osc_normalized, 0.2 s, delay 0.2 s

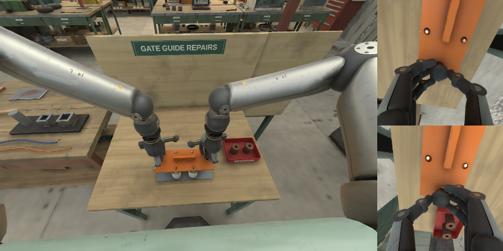R 415 -111 968, -1 0 -100, 97 25 0, 32, tips 0 -24 144, 23 17 145, 0 25 147, -23 17 146. L 415 110 969, 1 1 -100, -99 -13 -1, 31, tips 0 22 144, 23 -17 145, 0 -27 148, -23 -16 145. Base. Camera 132 -4 1521, 64 -4 -77, -6 -100 0

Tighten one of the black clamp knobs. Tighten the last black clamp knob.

[0.006, -0.001, 0.000, -0.001, -0.012, 0.024, 0.48, 0.000, -0.037, 0.006, 0.000, 0.007, 0.000, 0.000, 0.039, 0.006, 0.000, 0.008, 0.001, 0.000, -0.006, 0.001, 0.000, -0.001, 0.025, 0.48, 0.000, 0.034, 0.008, 0.000, 0.000, 0.000, 0.000, -0.051, 0.007, 0.000, -0.014, 0.002, 0.000, 0.000, 0.000]
